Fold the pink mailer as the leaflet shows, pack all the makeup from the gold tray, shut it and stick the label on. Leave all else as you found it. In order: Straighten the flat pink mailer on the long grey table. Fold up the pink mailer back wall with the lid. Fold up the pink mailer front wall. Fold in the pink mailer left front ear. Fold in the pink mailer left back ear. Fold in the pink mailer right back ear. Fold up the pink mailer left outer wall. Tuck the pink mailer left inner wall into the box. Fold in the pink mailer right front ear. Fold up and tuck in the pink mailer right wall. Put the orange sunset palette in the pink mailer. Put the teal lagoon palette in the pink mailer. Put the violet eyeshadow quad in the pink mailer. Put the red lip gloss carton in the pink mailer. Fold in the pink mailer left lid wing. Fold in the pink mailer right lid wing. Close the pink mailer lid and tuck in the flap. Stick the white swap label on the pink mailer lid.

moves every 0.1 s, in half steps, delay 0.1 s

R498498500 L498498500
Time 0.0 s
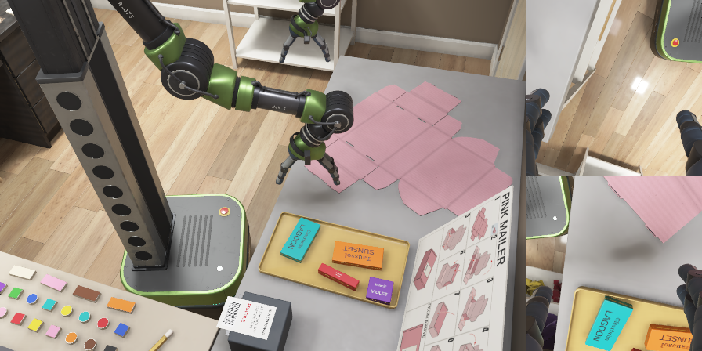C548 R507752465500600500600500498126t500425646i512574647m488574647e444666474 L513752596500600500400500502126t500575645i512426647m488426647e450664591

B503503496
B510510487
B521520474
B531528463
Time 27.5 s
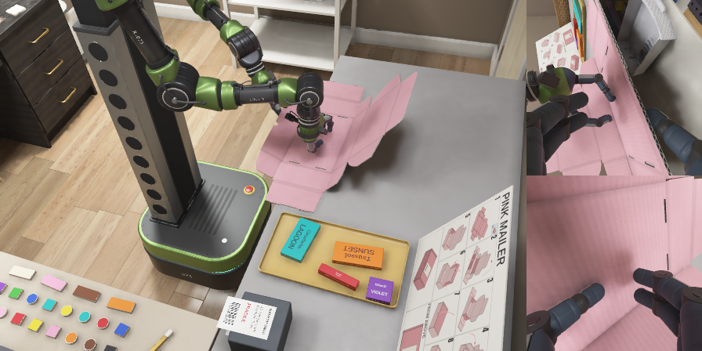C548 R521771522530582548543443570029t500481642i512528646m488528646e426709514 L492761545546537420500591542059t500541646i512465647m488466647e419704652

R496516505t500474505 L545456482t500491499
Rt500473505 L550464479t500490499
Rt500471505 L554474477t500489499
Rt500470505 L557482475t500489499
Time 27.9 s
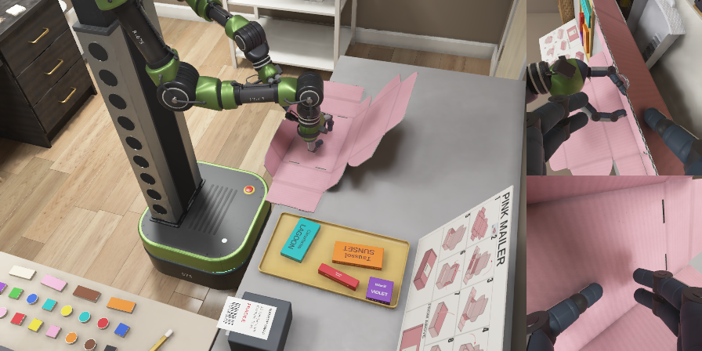C548 R521770522531582548543443570031t500479643i512528646m488528646e426709514 L499754542546537420500591542057t500539646i512465647m488466647e420706646

Rt500468504 L560494476t500489499
Rt500468504 L561504475
Rt500467503 L560516476
Rt500467503 L554524477t500498499
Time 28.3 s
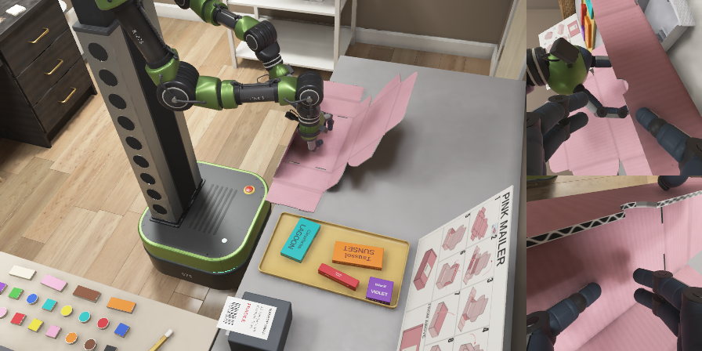C548 R521770522531582548543443570033t500478644i512528646m488528646e426709514 L508754539546537419500591542047t500530645i512465647m488466647e423708638

Rt500466503 L540524482
Rt500465502 L523514492t500501500
L493502516503498501500t500502501
Rt500464502 L468490541t500504501
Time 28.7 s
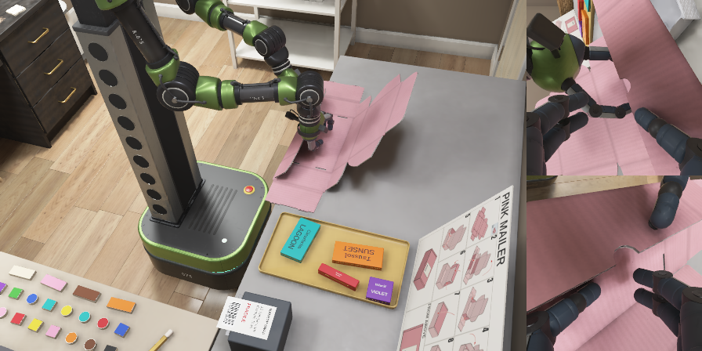C548 R521770522531582548543443570033t500477644i512528646m488528646e426709514 L512756537546537419500591542047t500530644i512465647m488466647e426710634

Rt500463502 L455494562507494505500t500505501
L455504571513490511500t500506501
Rt500462501 L463514573519484517500t500506501
L473522575522482520500
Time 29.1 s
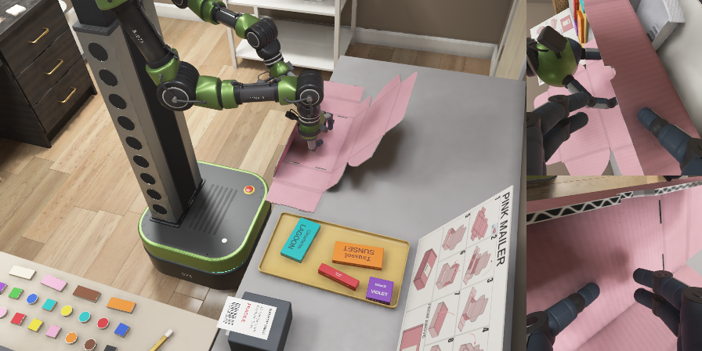C548 R521769523531582548543443570035t500476644i512528646m488528646e426709514 L505756548548544424493588547052t500535645i512465647m488466647e418707642

L488524578522482520500
L504522580522484520500t500501500
L514522582521484518500t500499500
Rt500463501 L519520579520484516500
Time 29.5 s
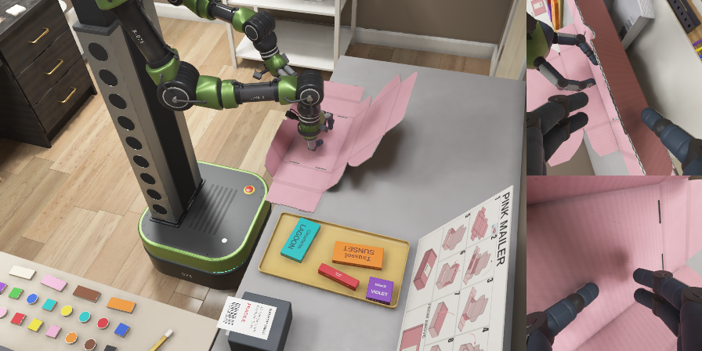C548 R521769523531582548543443570035t500475644i512528646m488528646e426709514 L504759560549556433481582555054t500537646i512465647m488466647e415705642

L516516557516488512500
hold
hold
hold
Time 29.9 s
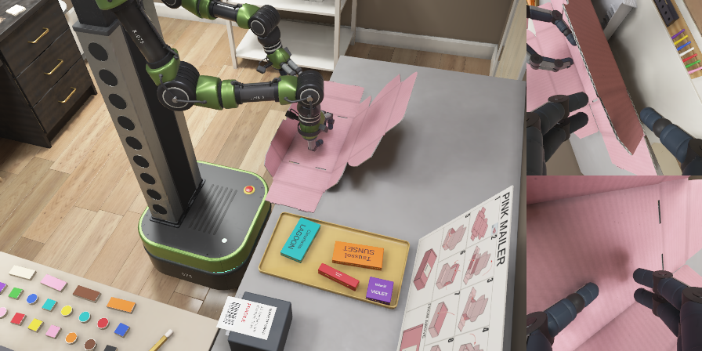C548 R521769523531582548543443570035t500475644i512528646m488528646e426709514 L506762569549564441473576559054t500536646i512465647m488466647e412705639

L502500499
hold
L506500499500504500500
L516498500500512500500
L527496503497520499500
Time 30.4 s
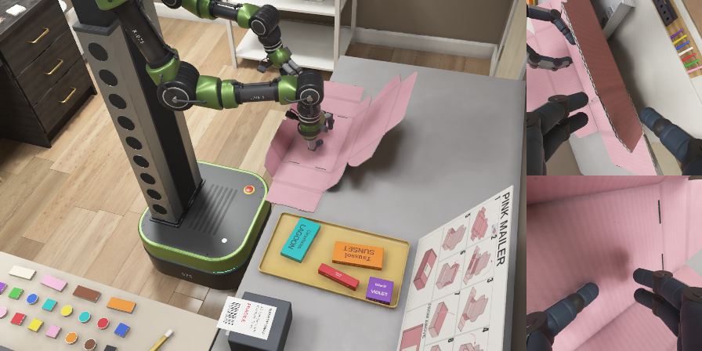C548 R521769523531582548543443570035t500475644i512528646m488528646e426709514 L506762569549564441473576560054t500536646i512465647m488466647e412706639

L532494505497524499500
L535494501497528499500
L540492494496536500500
L542492485496542500500
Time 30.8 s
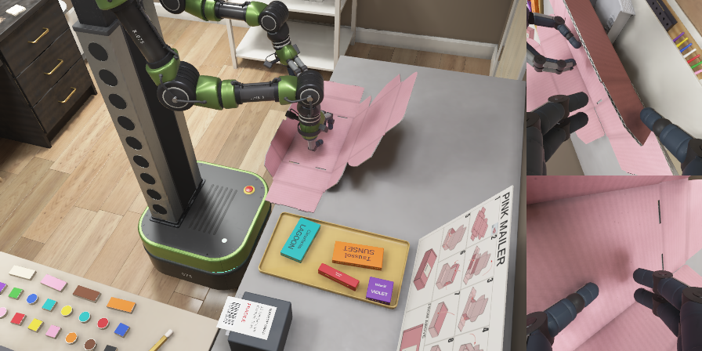C548 R521769523531582548543443570035t500475644i512528646m488528646e426709514 L511761570540563433482577562054t500536646i512465647m488466647e414707633

L545490477496546500500
L541490470496546500500
L535490464496548500500
L529492458495548503500
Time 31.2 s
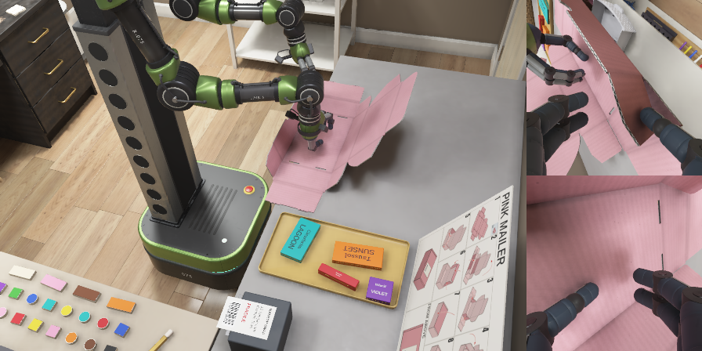C548 R521769523531582548543443570035t500475644i512528646m488528646e426709514 L517759566522561424497578562054t500536646i512465647m488466647e422710626

L522496453495548503500
L513498445495542503500t500499499
L501498436498534501500
L485498428498528501500
